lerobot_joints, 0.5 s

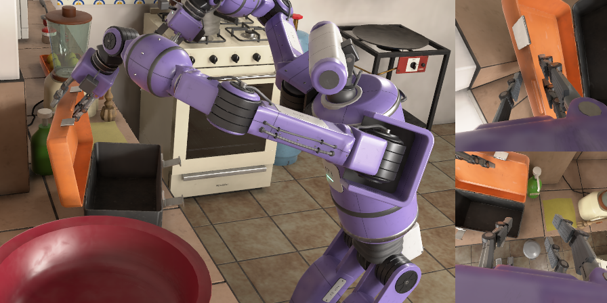R joints 100 128 -45 126 -75 81 49, 439 -397 348, 55 -13 -83, -28 -96 -4, 80. L joints 132 22 -78 58 -88 63 -46, 701 -276 283, 45 -41 -80, -77 28 -58, 42. Torso joints 465. Camera 993 1315 998, -38 -81 -45, -92 38 9
{"right_j1.pos": 100.1, "right_j2.pos": 128.4, "right_j3.pos": -44.9, "right_j4.pos": 126.3, "right_j5.pos": -75.1, "right_j6.pos": 81.3, "right_j7.pos": 49.2, "right_grip.pos": 62, "left_j1.pos": 132.0, "left_j2.pos": 22.0, "left_j3.pos": -77.9, "left_j4.pos": 57.8, "left_j5.pos": -87.9, "left_j6.pos": 63.2, "left_j7.pos": -46.3, "left_grip.pos": 33, "t1.pos": 464.9}

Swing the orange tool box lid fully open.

{"right_j1.pos": 100.1, "right_j2.pos": 128.4, "right_j3.pos": -45.0, "right_j4.pos": 126.3, "right_j5.pos": -75.1, "right_j6.pos": 81.2, "right_j7.pos": 49.2, "right_grip.pos": 62, "left_j1.pos": 132.1, "left_j2.pos": 14.5, "left_j3.pos": -75.9, "left_j4.pos": 40.6, "left_j5.pos": -82.5, "left_j6.pos": 68.7, "left_j7.pos": -56.7, "left_grip.pos": 33, "t1.pos": 464.9}
